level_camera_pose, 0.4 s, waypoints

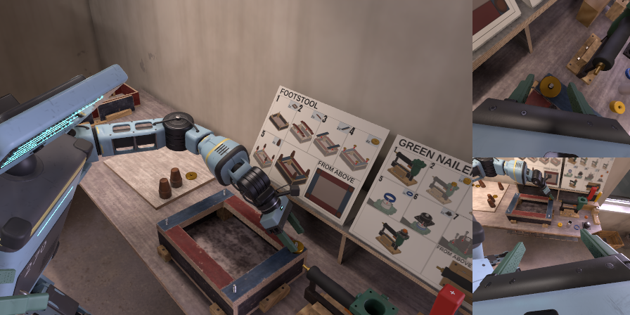R -316 459 363, 63 56 54, 76 -28 -59, 110. L 165 788 790, 59 78 -23, -37 1 -93, 66. Base. Camera 923, 0 54 84, 100 1 0
R421615341563556554576472441110 L541697447559578477463501407066 B500500500

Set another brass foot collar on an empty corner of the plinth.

L530690463561578485475501403059
